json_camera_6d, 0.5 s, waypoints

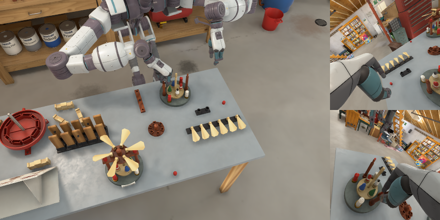R -2 -166 1487, 4 59 81, 88 36 -31, 0, tips 22 40 153, 25 68 155, 9 55 86. L 272 -286 1420, 1 60 80, -29 -77 57, 22, tips 21 -28 153, 22 -87 154, 9 -54 93. Base. Camera 1299, 0 -55 -83
{"right": {"position": [-0.002, -0.166, 1.487], "rotation": [0.472, -0.725, 0.502, 0.881, 0.362, -0.306], "gripper": 0.000, "thumb": [0.022, 0.040, 0.153], "index": [0.025, 0.068, 0.155], "middle": [0.009, 0.055, 0.086]}, "left": {"position": [0.272, -0.286, 1.420], "rotation": [-0.957, 0.237, -0.167, -0.290, -0.767, 0.572], "gripper": 0.022, "thumb": [0.021, -0.028, 0.153], "index": [0.022, -0.087, 0.154], "middle": [0.009, -0.054, 0.093]}, "base": [0.000, 0.000, 0.000]}

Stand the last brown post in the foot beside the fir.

{"right": {"position": [-0.002, -0.170, 1.480], "rotation": [0.473, -0.723, 0.504, 0.880, 0.361, -0.308], "gripper": 0.000, "thumb": [0.022, 0.048, 0.152], "index": [0.026, 0.062, 0.153], "middle": [0.009, 0.055, 0.084]}, "left": {"position": [0.271, -0.287, 1.419], "rotation": [-0.957, 0.237, -0.167, -0.290, -0.766, 0.573], "gripper": 0.022, "thumb": [0.021, -0.028, 0.153], "index": [0.022, -0.087, 0.154], "middle": [0.009, -0.054, 0.093]}, "base": [0.000, 0.000, 0.000]}
